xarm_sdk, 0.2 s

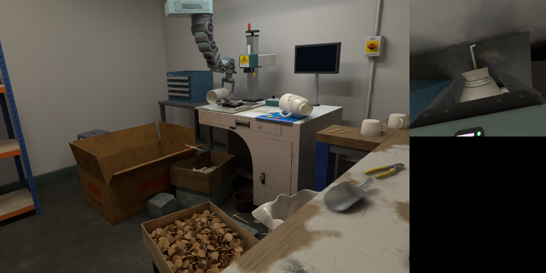R 484 566 826, 0 38 -93, 58 -76 -31, 110. Base. Camera -440 -2106 1154, 23 93 -27, 97 -26 -5
arm.set_servo_cartesian([484.4, 565.9, 825.6, -161.5, -12.4, 33.2])
arm.set_gripper_position(850)
base.move(0.0, 0.0, 0.0)

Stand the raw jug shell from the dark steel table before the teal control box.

arm.set_servo_cartesian([483.3, 579.3, 789.6, -161.3, -12.9, 33.1])
base.move(-0.1, -0.1, 0.0)
